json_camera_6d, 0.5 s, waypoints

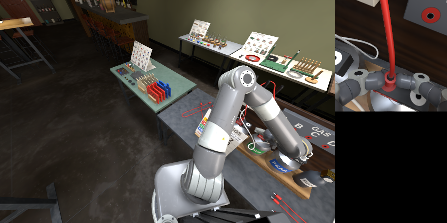R 661 139 747, 39 -5 92, 88 30 -36, 11, tips 0 -20 158, 30 119 162, 0 15 159, -30 113 166. Base. Camera 1668, 0 -64 -77
{"arm": {"position": [0.661, 0.139, 0.747], "rotation": [0.260, -0.951, -0.165, 0.883, 0.304, -0.358], "gripper": 0.011, "thumb": [0.000, -0.020, 0.158], "index": [0.030, 0.119, 0.162], "middle": [0.000, 0.015, 0.159], "ring": [-0.030, 0.113, 0.166]}, "base": [0.000, 0.000, 0.000]}

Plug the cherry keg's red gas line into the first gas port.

{"arm": {"position": [0.661, 0.131, 0.736], "rotation": [0.260, -0.951, -0.165, 0.883, 0.304, -0.359], "gripper": 0.000, "thumb": [0.000, -0.004, 0.149], "index": [0.030, 0.109, 0.170], "middle": [0.000, -0.007, 0.146], "ring": [-0.030, 0.107, 0.171]}, "base": [0.000, 0.000, 0.000]}
